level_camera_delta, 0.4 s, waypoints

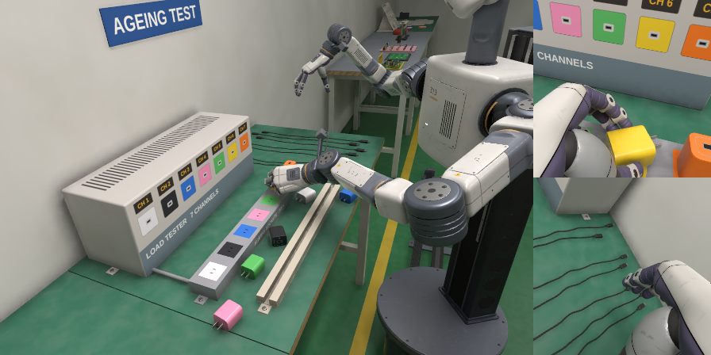R 154 397 1381, 0 100 0, -99 0 -16, 96, tips 15 -12 123, 21 106 124, 4 106 125, -13 107 122, -28 104 102. L 8 548 954, -17 71 68, 99 14 10, 34, tips 16 -22 124, 23 -71 125, 6 -70 125, -10 -40 59, -21 -40 54. Base. Camera 608, -3 49 87, 100 7 0

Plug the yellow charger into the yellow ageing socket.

L504467500498503503485t503470490i498516496m500514494r500499497l500499498 B500500500
